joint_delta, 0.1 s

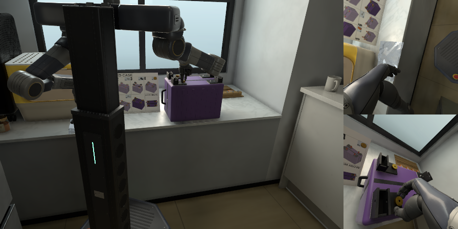R joints 28 69 -80 73 41 -65 47, 643 -131 963, 1 -1 -100, 100 1 1, 28, tips 14 25 124, 24 68 125, 6 69 126, -10 41 59, -22 41 53. L joints -13 -57 17 129 0 -63 -1, 128 306 812, -44 26 -86, -90 -4 44, 96, tips 15 12 123, 21 -106 124, 4 -106 125, -13 -107 122, -28 -104 102. Torso joints 638. Base. Camera -821 -504 1392, 87 26 -41, 30 -95 3

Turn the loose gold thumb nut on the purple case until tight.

R539504505472661598205499t501500500i500500500m500500500r500499506l501499505 L500500500500500500500500 B500500500
